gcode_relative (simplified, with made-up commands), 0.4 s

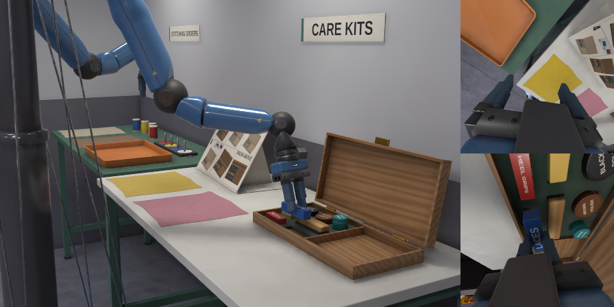R 228 -695 87, -15 -30 -94, 89 -45 0, 25. L 623 138 312, 0 0 -100, 0 -100 0, 94. Base. Camera -1067 -1305 525, 83 53 -20, 54 -84 0

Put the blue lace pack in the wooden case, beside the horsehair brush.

T1 G91 G1 X-14.6 Y-11.1 Z-29.1 A0.1 B-0.1 C-2.9 S22.2
